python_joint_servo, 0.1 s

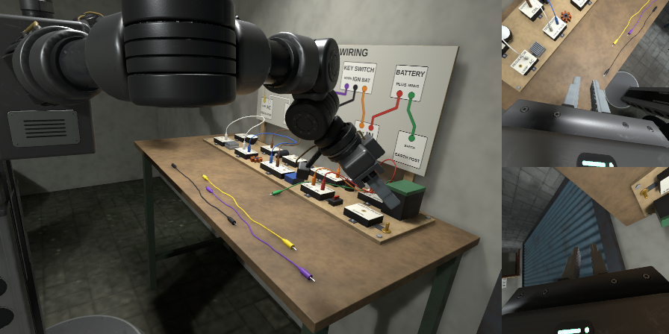R joints 115 74 -115 106 -62 -35 -35, 573 -595 195, 63 -37 -68, 52 86 1, 20. L joints 138 70 -121 120 -61 25 89, 468 346 274, 26 -46 -85, -87 -50 0, 21. Torso joints 737. Base. Camera 100 -923 415, 47 82 -33, 88 -48 6
right.servo_j([2.000, 1.298, -1.999, 1.853, -1.084, -0.604, -0.611])
right.gripper.move(0.020)
left.servo_j([2.406, 1.213, -2.109, 2.092, -1.064, 0.442, 1.545])
left.gripper.move(0.021)
torso.move(0.737)
base.move(0.000, 0.000, 0.000)

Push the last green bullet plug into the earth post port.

right.servo_j([1.999, 1.293, -2.000, 1.852, -1.086, -0.605, -0.607])
left.servo_j([2.403, 1.214, -2.111, 2.087, -1.064, 0.442, 1.539])
base.move(-0.027, 0.001, -0.107)
